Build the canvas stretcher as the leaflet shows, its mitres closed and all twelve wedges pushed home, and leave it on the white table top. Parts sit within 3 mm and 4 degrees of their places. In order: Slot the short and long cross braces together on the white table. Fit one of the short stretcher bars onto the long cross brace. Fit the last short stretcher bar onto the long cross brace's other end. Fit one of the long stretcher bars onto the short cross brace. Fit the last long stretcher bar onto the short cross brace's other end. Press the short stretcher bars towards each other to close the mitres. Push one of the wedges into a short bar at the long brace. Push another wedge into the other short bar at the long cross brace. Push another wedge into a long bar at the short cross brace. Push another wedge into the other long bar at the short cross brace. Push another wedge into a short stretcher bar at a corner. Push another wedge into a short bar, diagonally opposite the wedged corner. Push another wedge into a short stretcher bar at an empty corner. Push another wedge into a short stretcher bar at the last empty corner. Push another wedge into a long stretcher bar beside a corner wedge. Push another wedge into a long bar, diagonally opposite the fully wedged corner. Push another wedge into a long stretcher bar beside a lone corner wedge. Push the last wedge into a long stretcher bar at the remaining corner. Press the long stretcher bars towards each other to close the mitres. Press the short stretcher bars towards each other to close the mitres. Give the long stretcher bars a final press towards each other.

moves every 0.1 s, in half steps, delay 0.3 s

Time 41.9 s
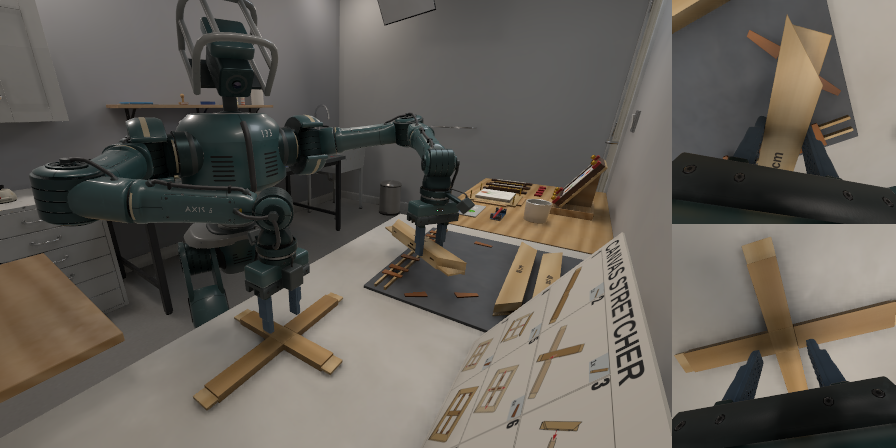C521 R475596372499600500558501581056e401532366 L551584422501600499407500462044e555517495

L398514462501454502500
L405524465499458503500
L427540472498468501500
L450550481500478500500
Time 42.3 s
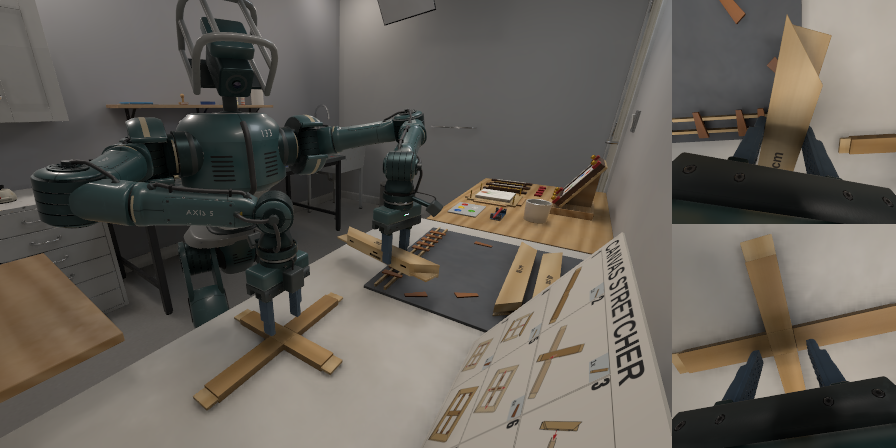C521 R475597372499600500558500581056e401532366 L529585414501600500425500434044e552515482

L475556490e491522471
L493556498e497520486
L501544502e500518494
L500528500e498510494
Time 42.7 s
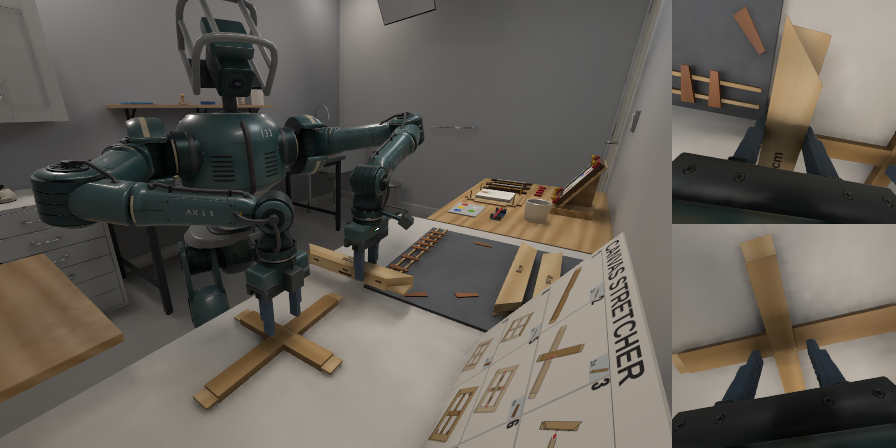C521 R475597372499600500559500581056e401532366 L515595408501600500441500420044e549518472

L499512498e499506496
L500502500
hold
hold
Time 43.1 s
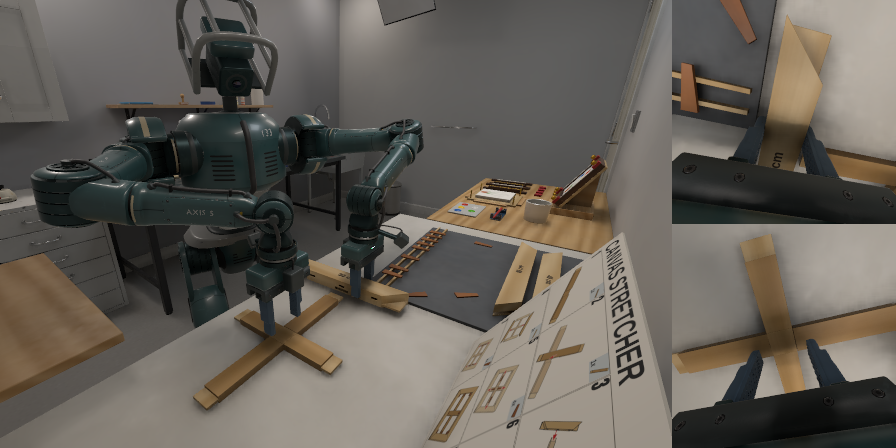C521 R475597372499600500559500581056e401533366 L515602408500600499441500420044e548521471

R499522498 L496502500500494500500
R497542499 L491506499501488502500
R497542499501498502500 L489508498501486502500
R500524500 L488508496500486500500
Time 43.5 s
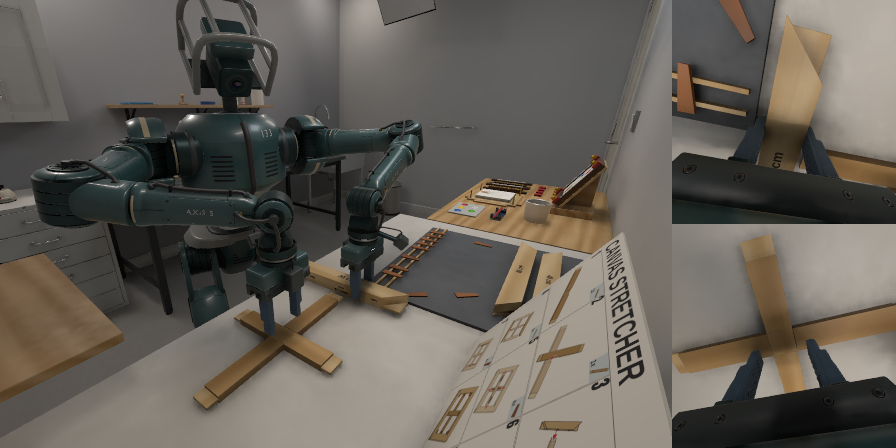C521 R475597372500600500559500581056e401533366 L515602408500600499441500419044e548521471

R500508500500500500500 L490506495500490500500
R500508500 L491506493
L497506493
L502506493
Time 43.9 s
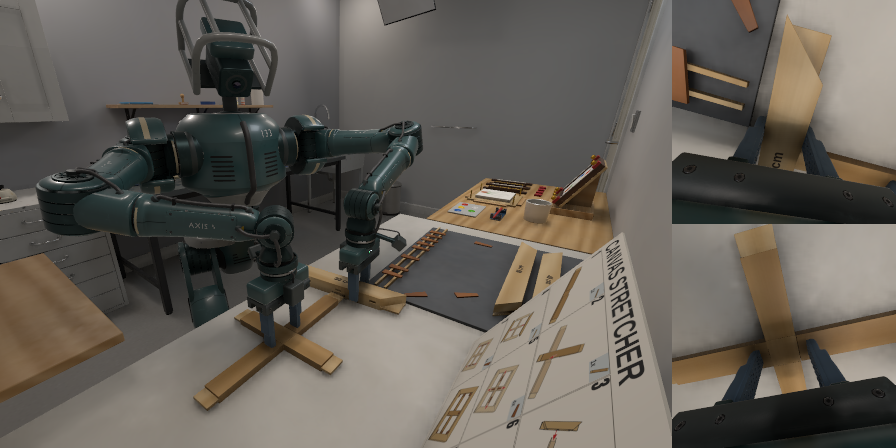C521 R474603372499600500558501581056e401536366 L512603408500600499450499414044e548522469

L504504494
L506504493
L503504492500506500500
L503504490500510500500
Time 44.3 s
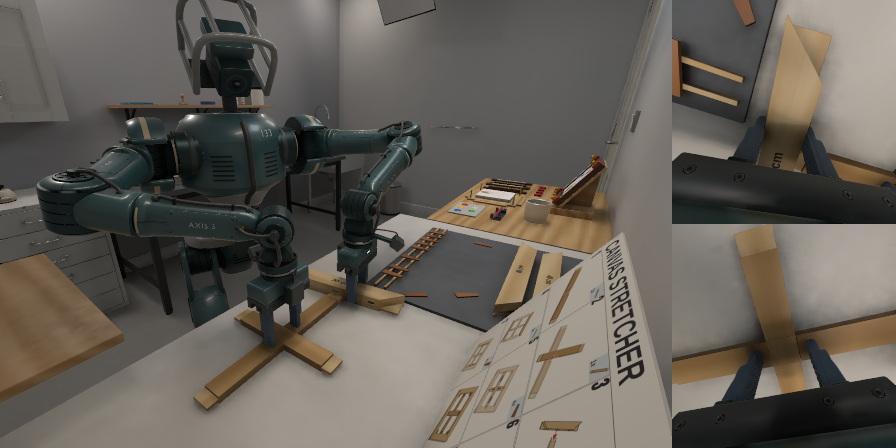C521 R474603372499600500558501581056e401536366 L512604407500600499450499413044e547522468

L499504487500512500500
L499504487500512500500
L498504490500510500500
L495504493499506498500
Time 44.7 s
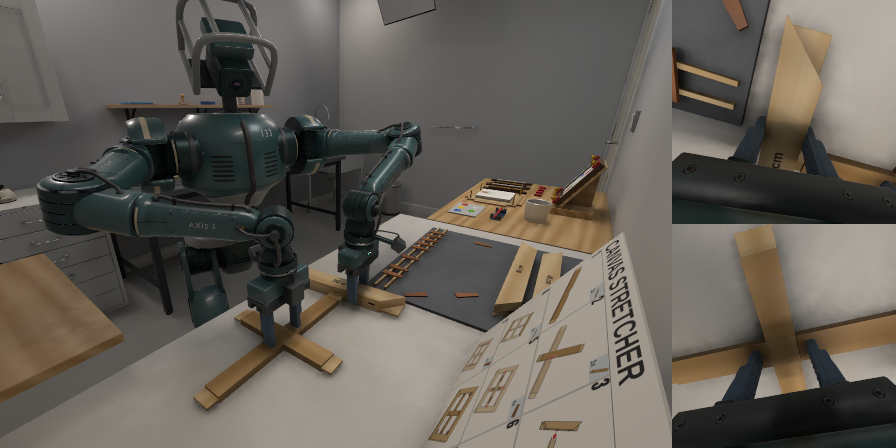C521 R475603372499600500558501581056e401536366 L512604405499600500446499416044e547523467

hold
hold
hold
L499502498
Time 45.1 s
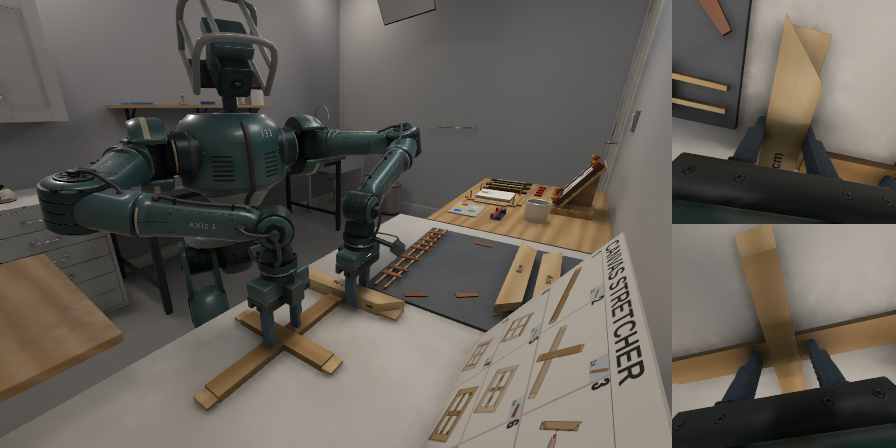C521 R475603372499600500558501581056e401536366 L511604404499600500441499419044e546523466

L499502496500502500500
L497500493
L496500491
L496500491
L495500491500500500511
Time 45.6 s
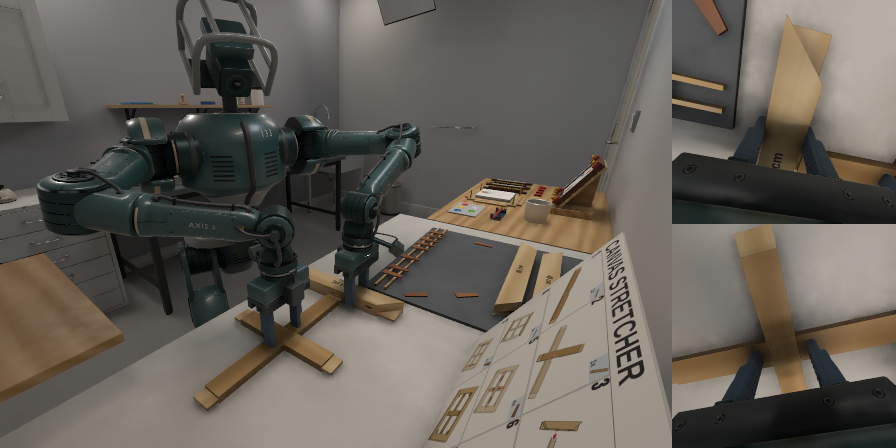C521 R475603372499600500558501581056e401536366 L511604403499600499441499420044e546523465

L495500493
hold
hold
Re500498500
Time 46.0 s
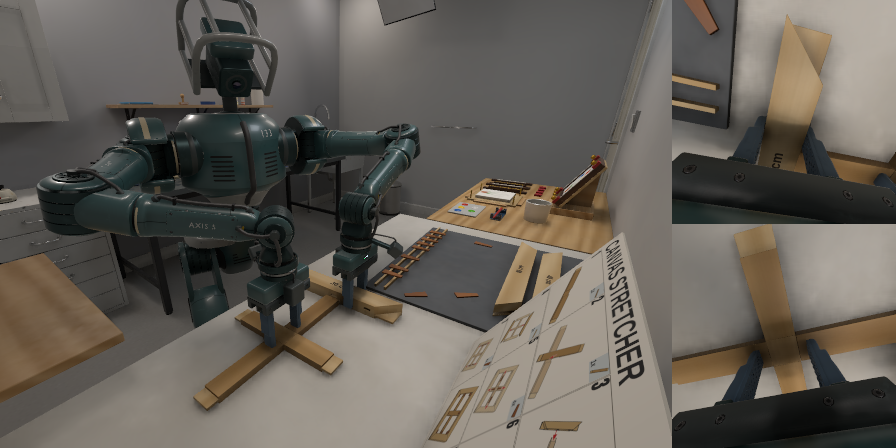C521 R475603372499600500558501581056e401536366 L510604401499600499440499420053e545524464

R499496503 L501492497
R499484503 L502482499
R500462500 L503462501500502500500
R500450500 L505446509500506500466e506468517
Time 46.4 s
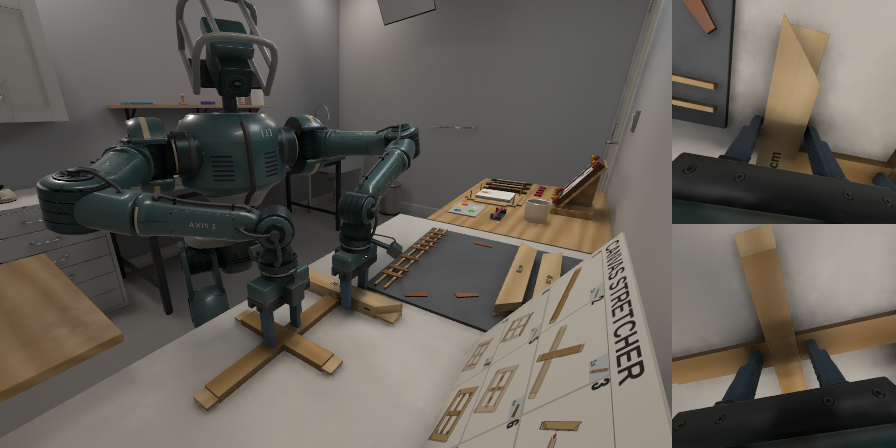C521 R475603372499600500558501581056e402535366 L510603401499600499441499420055e545523464

R500458500 L518442525500518500500e515466535
R500474500 L534446545500532500500e526472556
R500490500 L548462565500548500500e534482577
R500496500 L560476578500558500500e535490592
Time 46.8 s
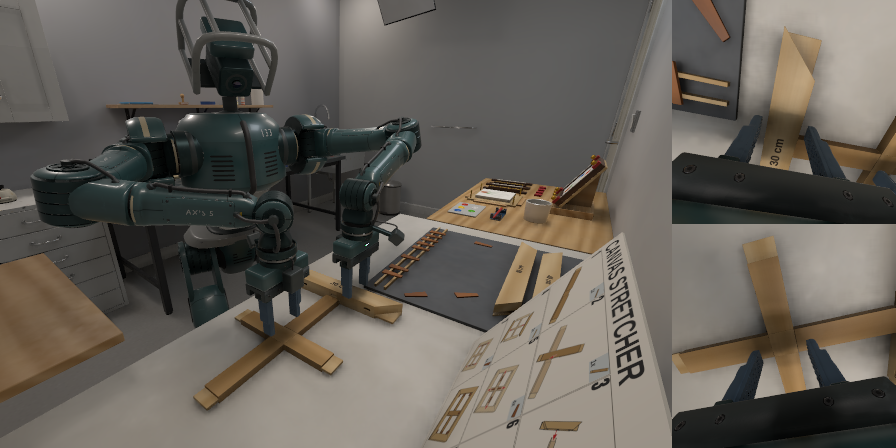C521 R475595372499600500558500581056e401531366 L512593403500600499436499423046e546518468

L565490586502564499500
L568496589502564499500
L567500590503566501500
L568500589501566502500
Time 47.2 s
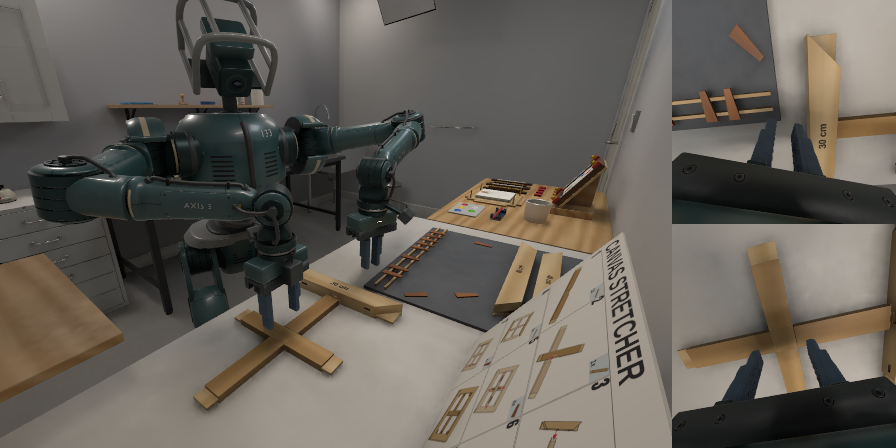C521 R474594372499600500558500581056e401531366 L523587419500600499412499453021e553516486

L567500590500566500500
L567502590500566500500e495516605
L566504588502566499500
L567510586502566499500
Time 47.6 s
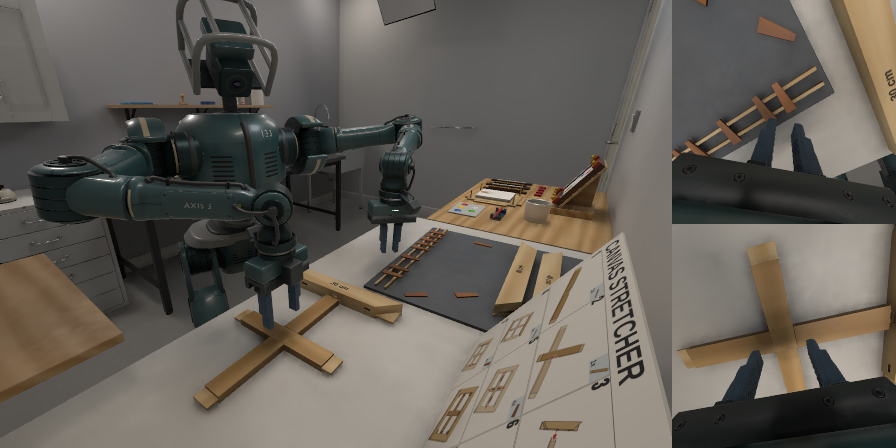C521 R475594372499600500558500581056e401531366 L537587437499600499400499498021e556520510

L560520580500560500500
L552528570500552500500
L538526550500538500500
L522520530502524499500
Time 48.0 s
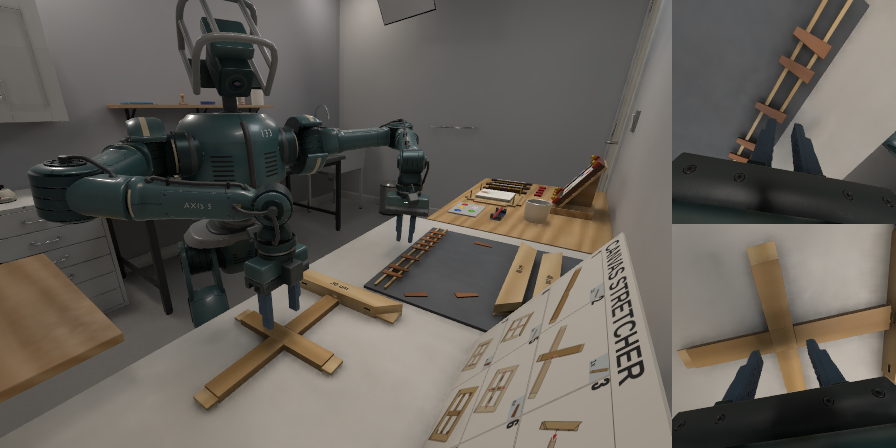C521 R475594372499600500558500581056e401531366 L551589455499600499409500542021e553525530

L509510514
L503504503
L500502500500500500500
hold
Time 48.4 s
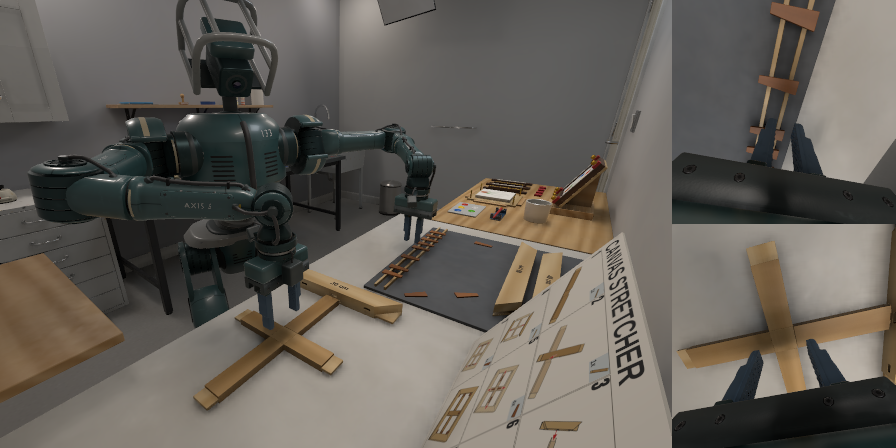C521 R474594372499600500558500581056e401531366 L556594462500600500419500559021e550528537

hold
L500510500
L502520499
L502530499499500498500
L501532497
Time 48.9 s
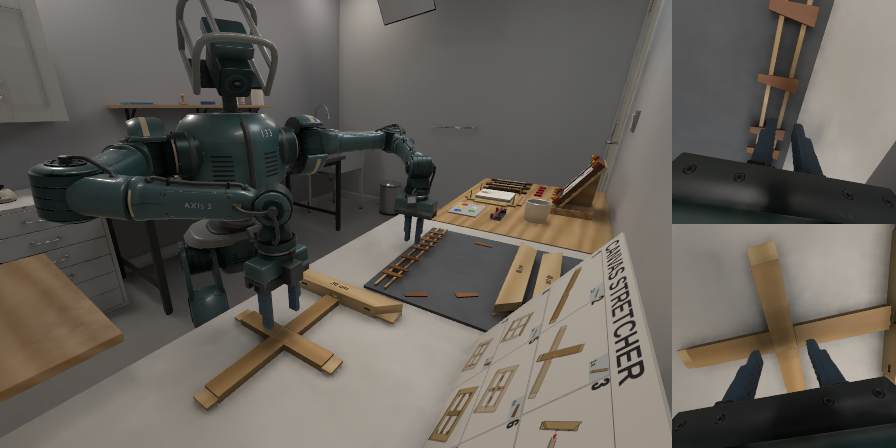C521 R474594372499600500558500581056e401531366 L556594462500600500419500559021e550528537

L501530497
L502524499
L497518503
L493510505501500502500
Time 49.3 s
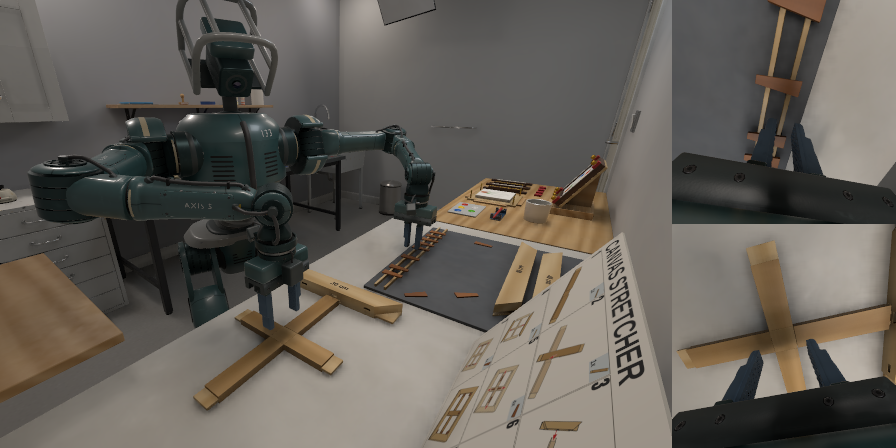C521 R475594372499600500558500581056e401531366 L557600462500600499419501559021e551528535

L491504505
L490502508503500501500
L488502509503500501500
L483502513503500503500
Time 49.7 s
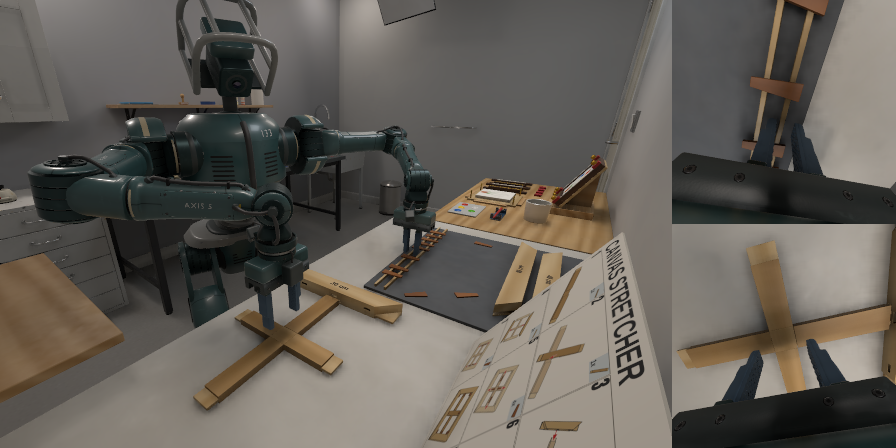C521 R475594372499600500558500581056e401531366 L556603463500600500419500559021e551529535

L475502518
L469502525
L467502525
L467502525
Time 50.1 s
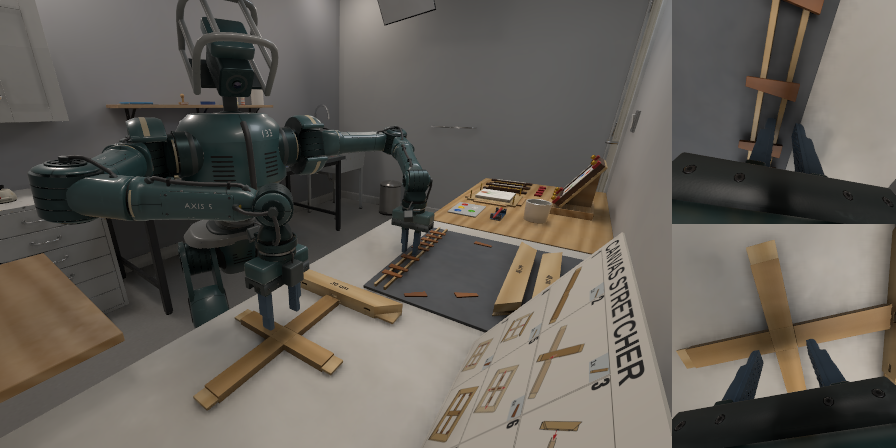C521 R475594372499600500558500581056e401531366 L554603464500600500419500559022e550529537

L470502522
L475502518
L483502513
L488502509
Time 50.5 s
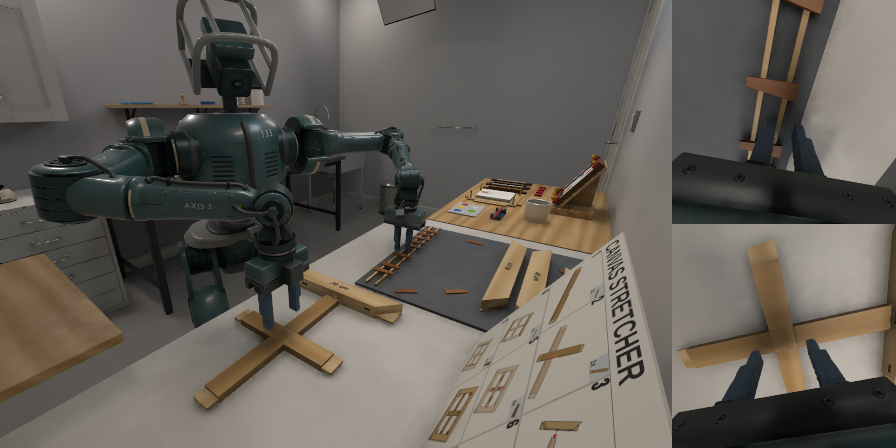C521 R475594372499600500558500581056e401531366 L549603468500600500419500559022e548530541

hold
hold
R485492499500508500503 L495502504
R466486496500516500500
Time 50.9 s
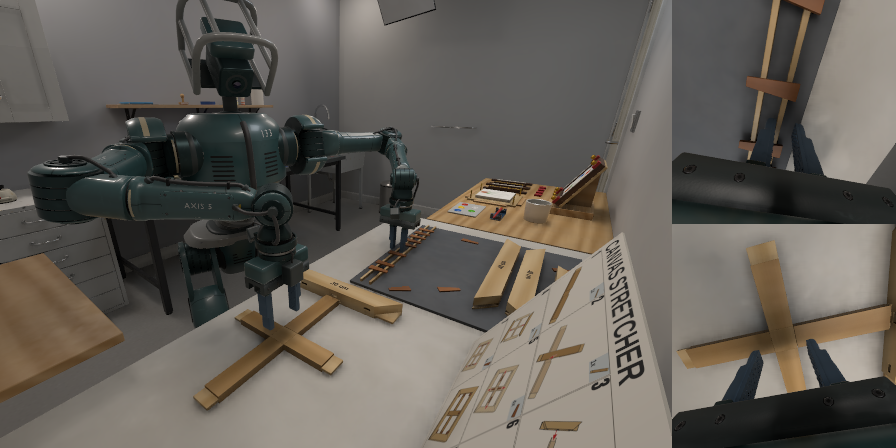C521 R475594372499600500558500581056e401531366 L547603469500600500419500559022e548530542

R440478493500528500500e441482492 L498500501501500502500
R417476491500540500500 L501494497500500500500
R402482490500550500500 L503480497497500499500
R394492487500554500500 L505464496
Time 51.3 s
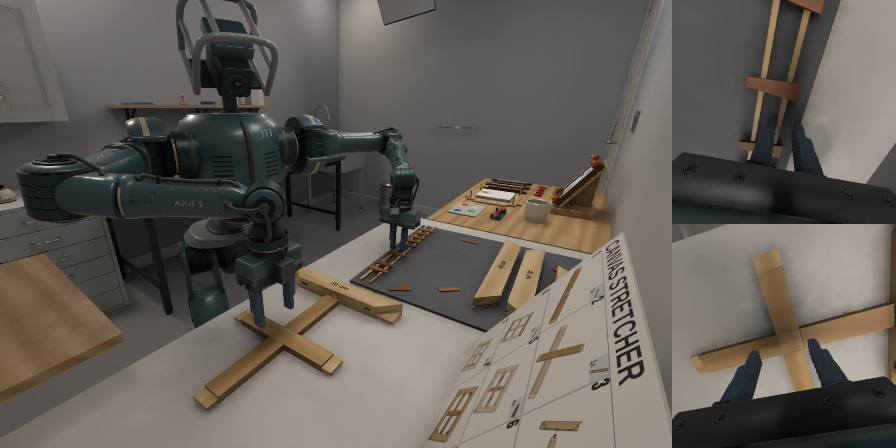C521 R468591371499600500567501574059e394529365 L547603469500600500419500559021e548530542

R390498486500554500500 L504454499
R391500488500554500500e391496518 L502454499e499498503
R393506489501552502500e400500525 L501466497
R404510490501548502500e411500530 L500482500
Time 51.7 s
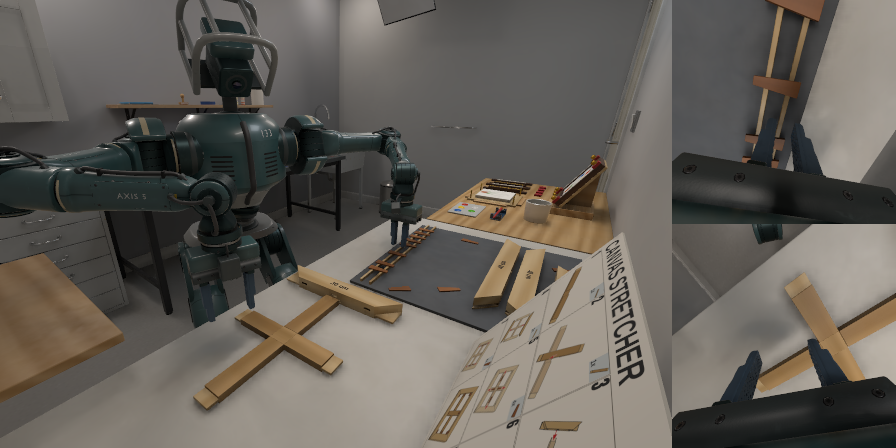C521 R444589368500600500591500540059e372528365 L548596468500600499419501559021e547530543

R426510492501536502500 L500494500
R451506495500524500500
R475504497500512500500
hold
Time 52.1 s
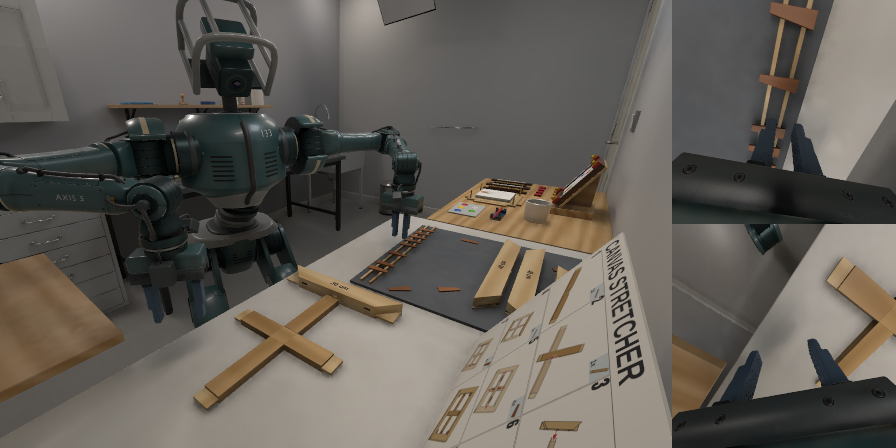C521 R427590367499600500599501513059e353528371 L548592468500600499419501559021e547530544

hold
hold
B500500502
B500501509
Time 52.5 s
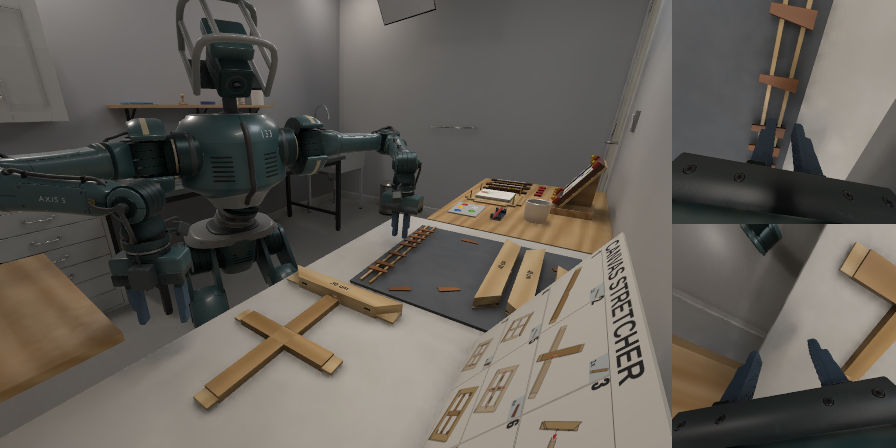C521 R424591366499600500600501507059e350528372 L548592468500600499419501559021e547530544

B500502519
B500504530
B500505540
B500506549
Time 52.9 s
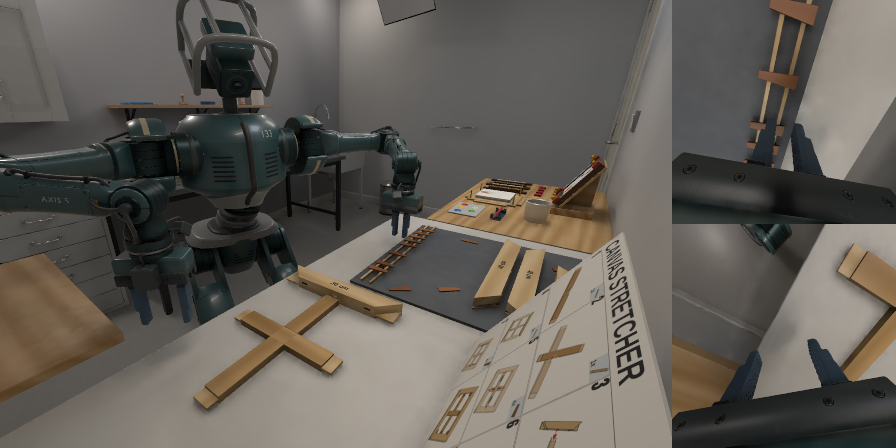C521 R429591367499600500599501511059e353528371 L549592473500600499417501556021e546530547

B500506557
B500507564
B500508571
B500509576
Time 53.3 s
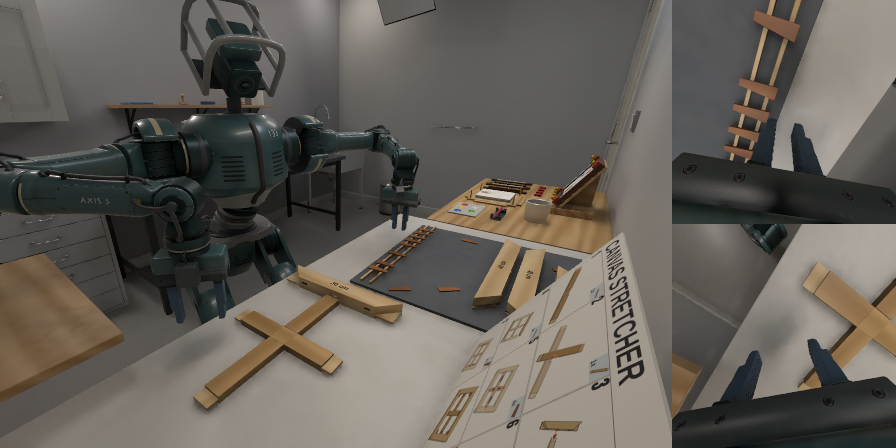C521 R445591369499600500597501523059e371528363 L551592490500600499411501545021e538530564

B500509580
B500509583
B500509585
B500509584
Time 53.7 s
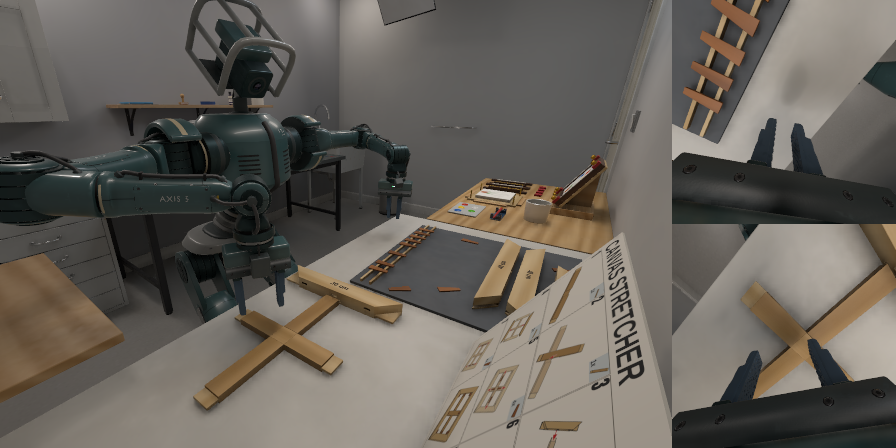C521 R472591378499600500590501544059e401528357 L550592519500600499403501525021e521530588

B500510582
B500509580
B500509576
B500508571
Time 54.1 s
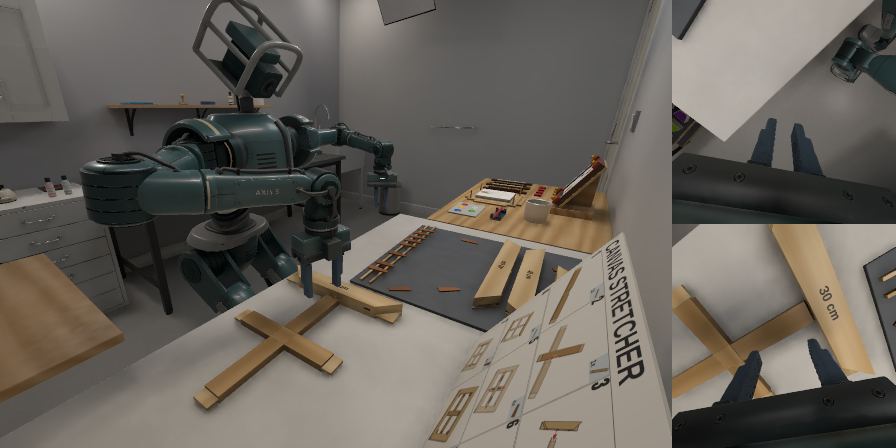C521 R502591398499600500575501566059e436528357 L540592554501600499400501498021e496530611

B500507564
B500506556
B500505547
B500505539
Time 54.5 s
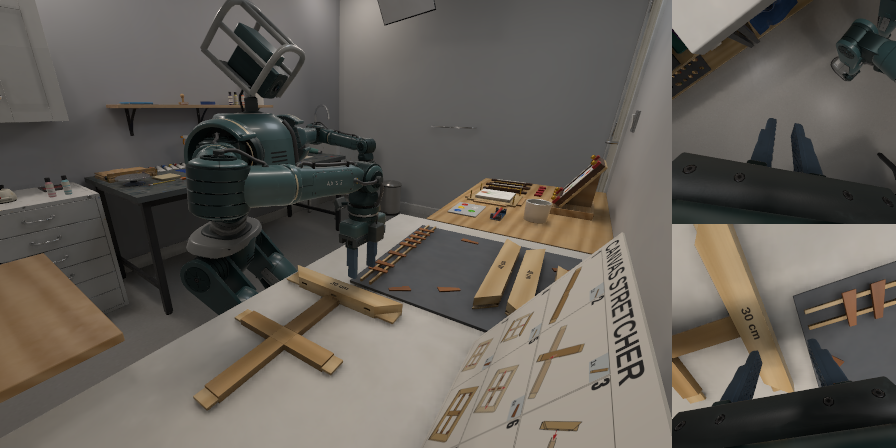C521 R519591415499600499562501579059e464528364 L528592575501600499402501480021e471530625

B500504529
B500502519
B500500509
B501500506
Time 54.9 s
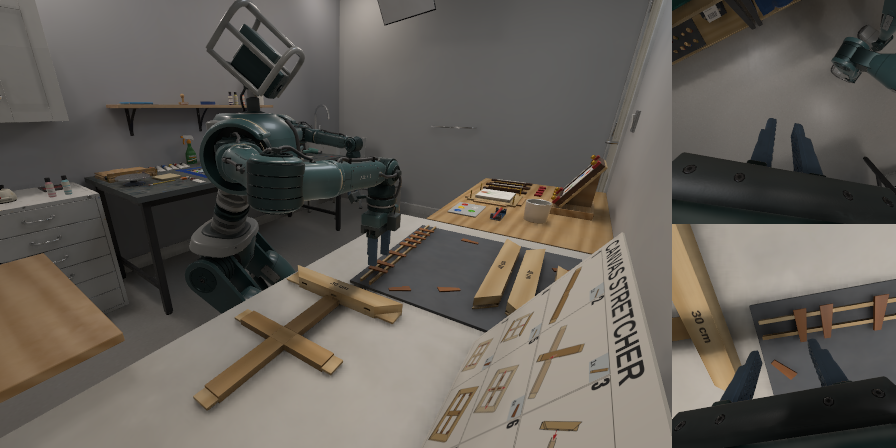C521 R528591428499600499552501586059e480528371 L517592588501600499405501468021e456530631

B502499512
B504499523
B506498534
B507498543
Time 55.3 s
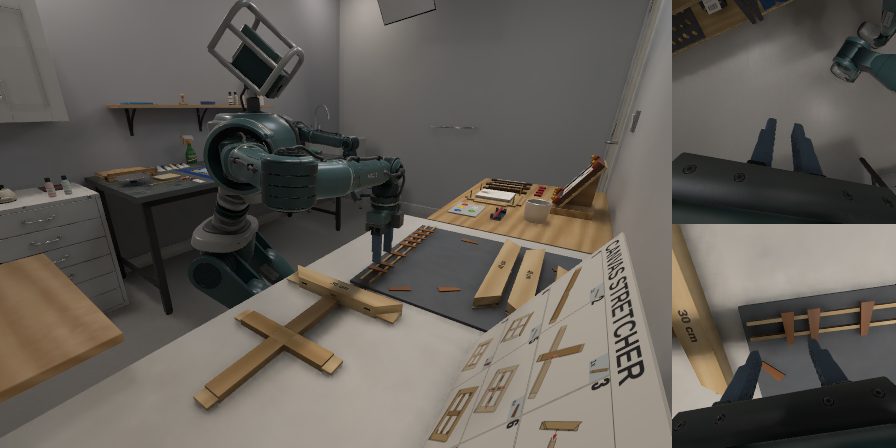C521 R530591430500600499550501587059e484528372 L515592590501600500406501466021e452530631

B508497552
B510497560
B511497568
B512497573
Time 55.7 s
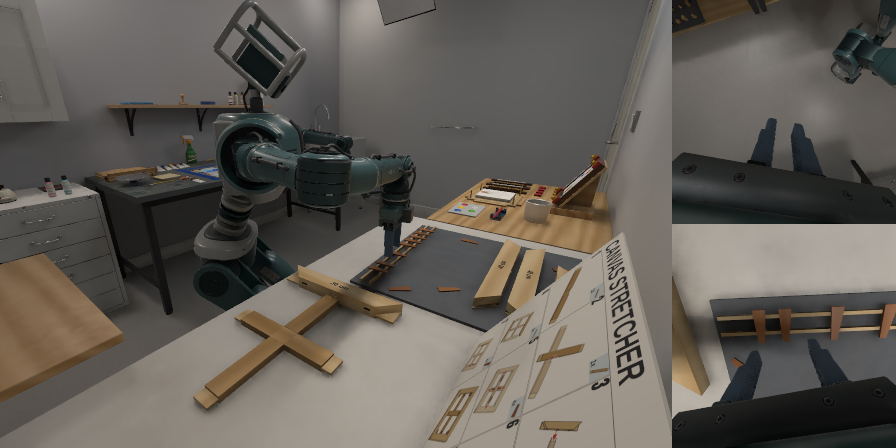C521 R540591441500600499539501592059e501528378 L507592598501600500410501455021e439530632

B512496578
B513496581
B514496583
B514496584
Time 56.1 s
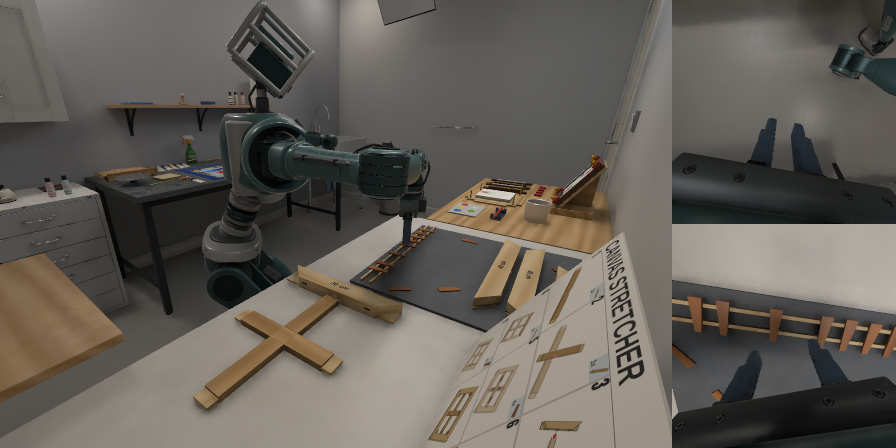C521 R554591463500600499519501598059e529528393 L489592610501600500422501438021e416530629

B514496584
B513496582
B513496578
B512496574
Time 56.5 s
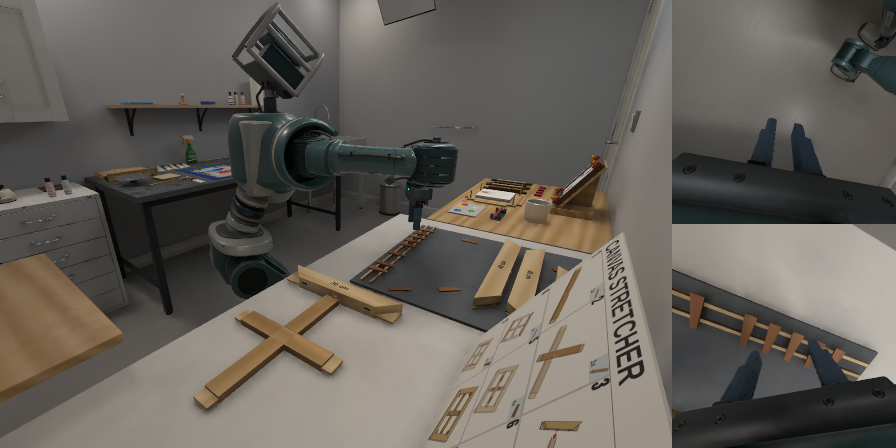C521 R564591492500600499495501600059e557528418 L466592618501600500439501421021e390530619

B511497568
B510497562
B509498554
B507498545
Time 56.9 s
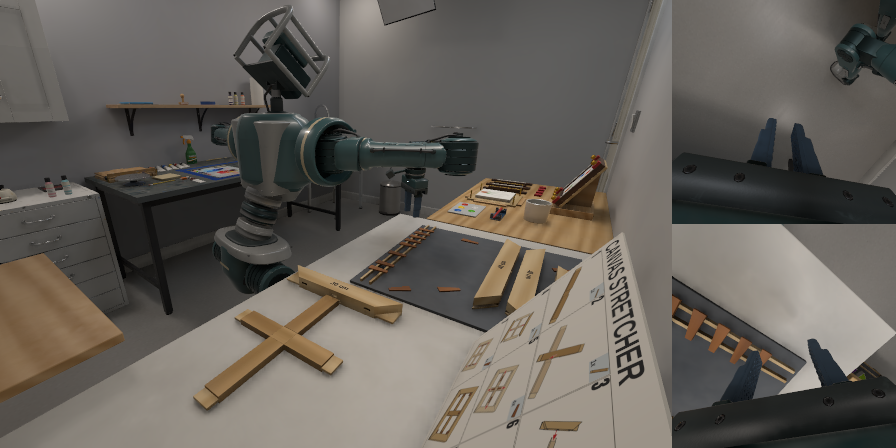C521 R568591519500600499473501596059e576528445 L444592621501600500457501410021e370530605

B506498535
B504498526
B502499516
hold
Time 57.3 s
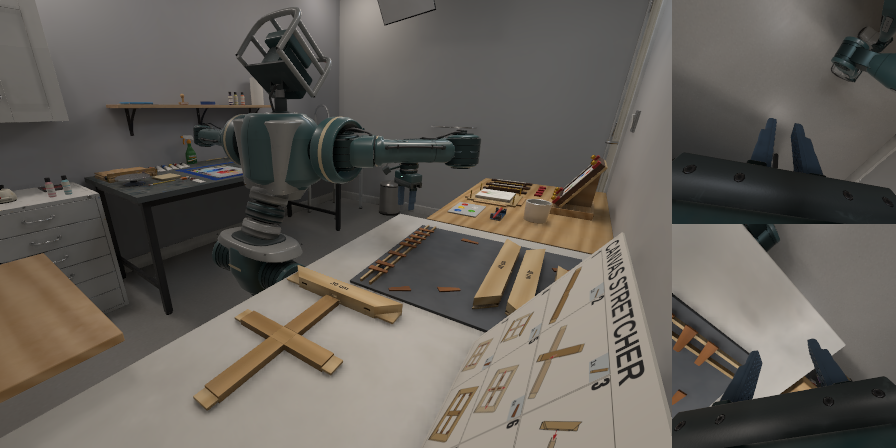C521 R566591536500600499461501592059e585528464 L430592621501600500470501405021e359530595

hold
hold
hold
hold
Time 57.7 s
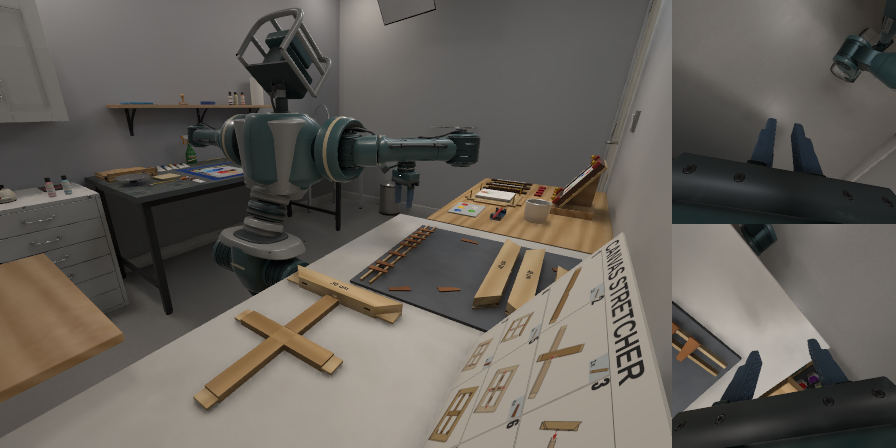C521 R566591539500600499458501591059e586528468 L427592620501600500473501404021e357530593

R507496485500508500500
R517494466500518500500
R530490439500534500500
R541490418500546500500
R550494402500554500500
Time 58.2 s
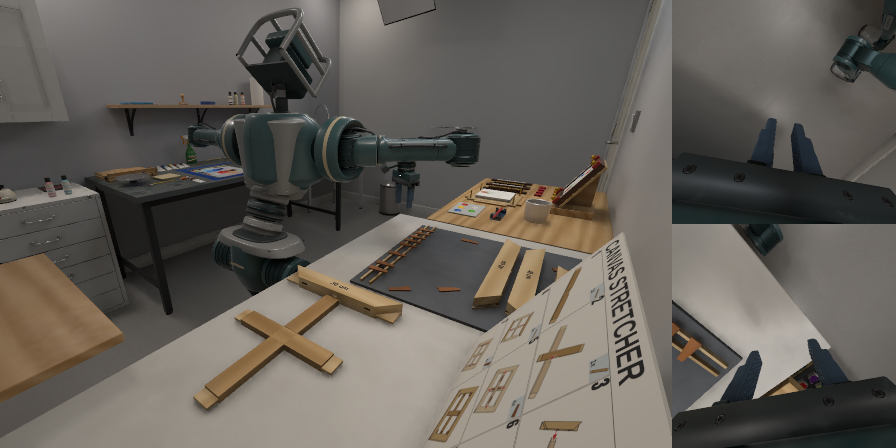C521 R567590537500600499461501592059e586528464 L427592620501600500473501404021e357530593

R552498396500558500500
R554500394500560500500
R552500395499558498500
R553500392499558498500
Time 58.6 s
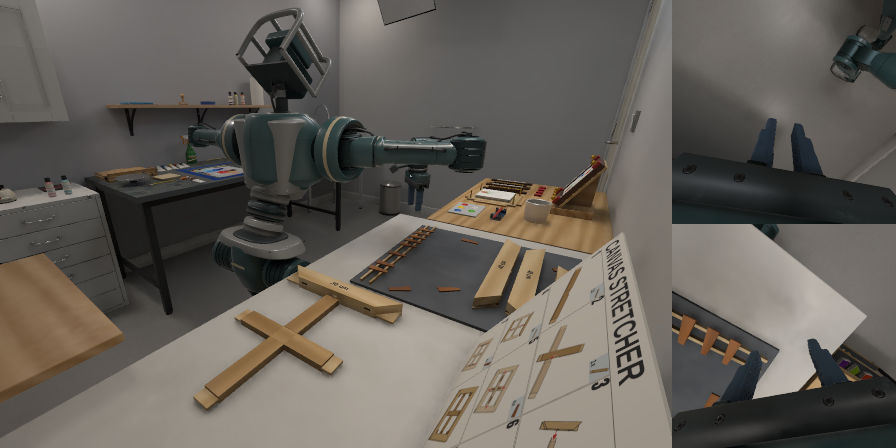C521 R575589520500600500494500600059e579529442 L427592620501600500473501404021e357530593

R553498392500558500500e434508422
R554500394500560500500e436510434
R554500394498560501500e439514442
R554500394497558499500
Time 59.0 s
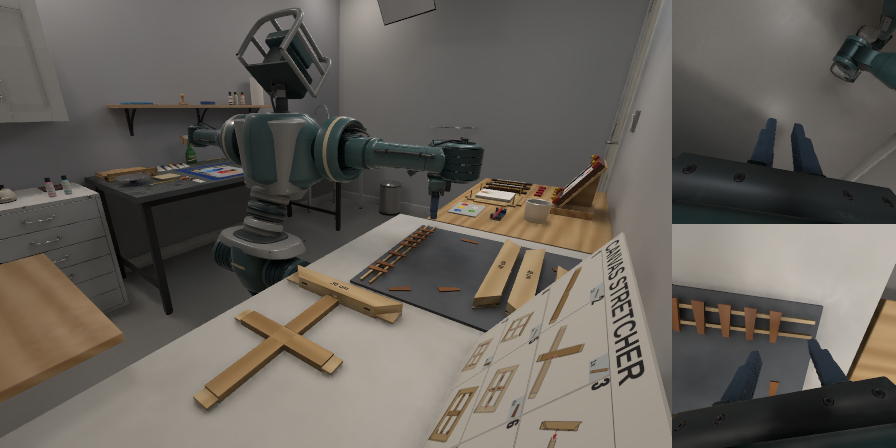C521 R586588498501600500536500593059e566531423 L427592620501600500473501404021e357530593

R554500394499558498500
R552500395499558498500
R551500393500558500500e460508475
R553500392500558500500
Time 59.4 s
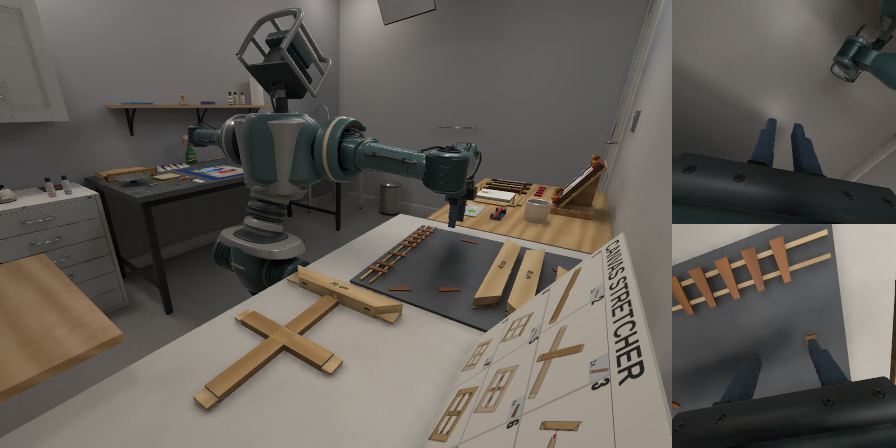C521 R597588476500600499571500570059e555533413 L427592620501600500473501404021e357530593

R554500394500560500500
R552500395499560498500 L500500500
R552500395499558498500e494500496
R554500394499558498500e503502501
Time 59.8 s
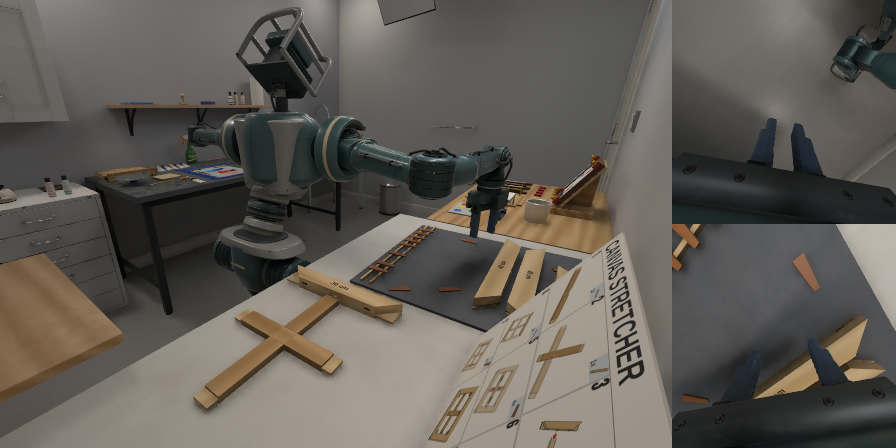C521 R608588454500600499594500534059e548533408 L427592620501600500473501404021e357530593

R554500394500558500500e516504509
R552502396500558500500e525500514
R551508397499558498500e528500517
R549518404499554498500
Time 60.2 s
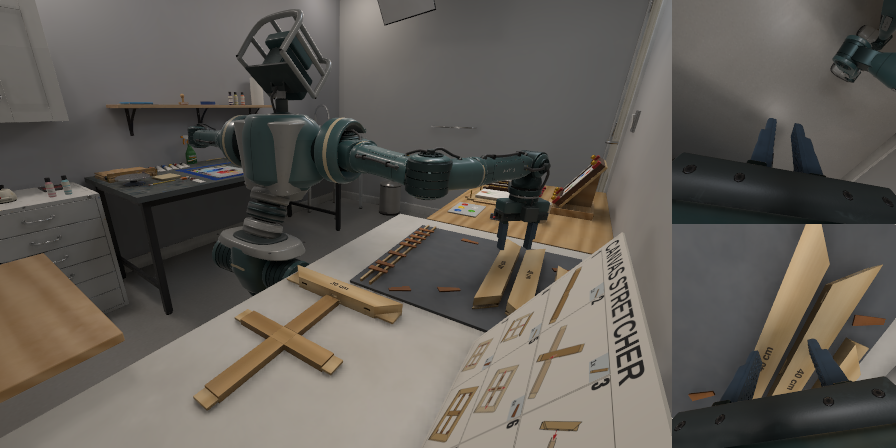C521 R619589432500600499600500492059e548534409 L427592620501600500473501404021e357531593

R545524416499548498500
R533526440498534501500
R522520464497520499500
R511510485499510498500
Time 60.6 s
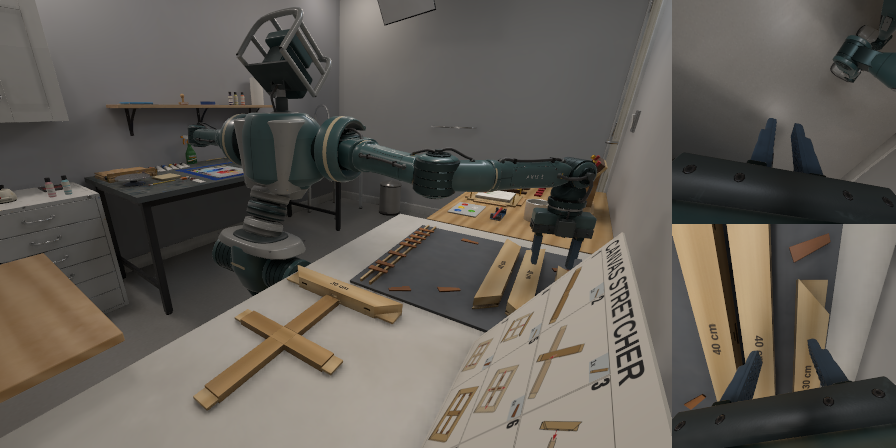C521 R629591411500600499588500453059e555533413 L427592620501600500473501404021e357530593

R504504494
hold
R501500502
hold
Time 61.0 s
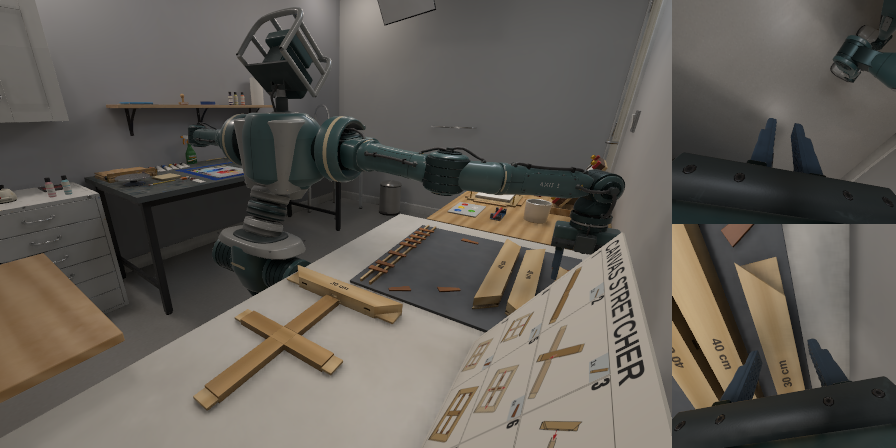C521 R633594404500600499581499441059e559534416 L427592620501600500473501404021e357530593

R495506504
R491516505501498502500
R491530504
R494536502501500502500
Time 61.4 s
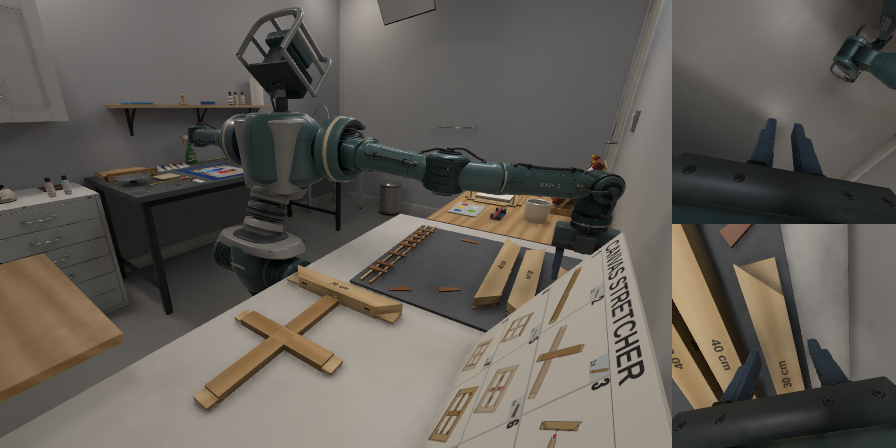C521 R633594404500600498581499441059e558534416 L427592620501600500473501404021e357530593

R498532501
R501520502
hold
R500502500
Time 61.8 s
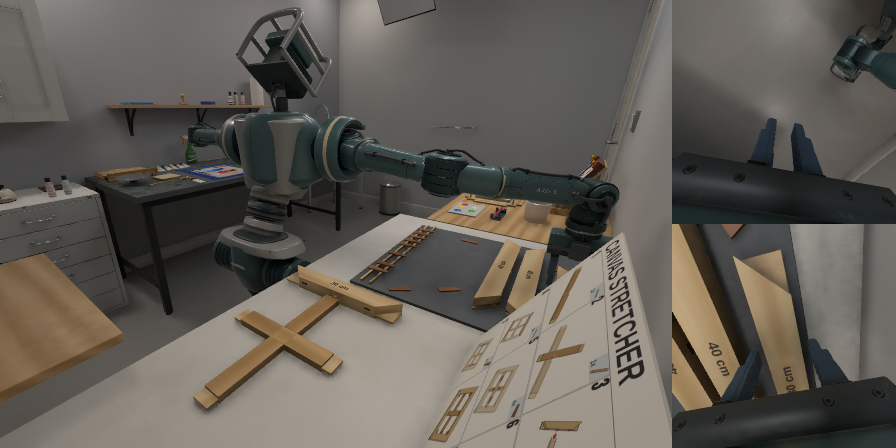C521 R631600404499600499581500442059e558535416 L427592620501600500473501404021e357530593

hold
R500500500500500500460
R500500500500500500460
R500500500500500500460
hold
